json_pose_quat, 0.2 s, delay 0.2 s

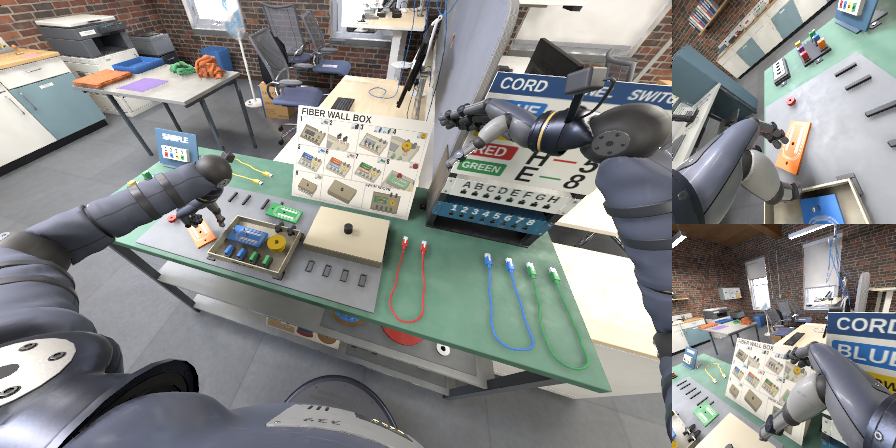R 586 -114 333, 12 75 -66, 95 11 30, 96, tips 15 -12 123, 21 106 124, 4 106 125, -13 107 122, -28 104 102. L 469 473 68, -1 0 -100, 14 -99 0, 60, tips 15 -9 124, 24 -84 125, 6 -85 126, -10 -40 66, -22 -39 59. Base. Camera 126 17 562, 64 14 -76, 21 -98 0
{"right": {"position": [0.586, -0.114, 0.333], "rotation": [0.202, -0.559, -0.718, -0.363], "gripper": 0.096, "thumb": [0.015, -0.012, 0.123], "index": [0.021, 0.106, 0.124], "middle": [0.004, 0.106, 0.125], "ring": [-0.013, 0.107, 0.122], "little": [-0.028, 0.104, 0.102]}, "left": {"position": [0.469, 0.473, 0.068], "rotation": [0.002, -0.997, -0.071, 0.004], "gripper": 0.060, "thumb": [0.015, -0.009, 0.124], "index": [0.024, -0.084, 0.125], "middle": [0.006, -0.085, 0.126], "ring": [-0.010, -0.040, 0.066], "little": [-0.022, -0.039, 0.059]}, "base": [0.000, 0.000, 0.000]}

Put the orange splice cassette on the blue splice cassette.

{"left": {"position": [0.467, 0.504, 0.072], "rotation": [0.006, -0.948, -0.319, 0.005], "thumb": [0.015, -0.010, 0.124], "index": [0.024, -0.085, 0.125], "little": [-0.021, -0.039, 0.059]}}
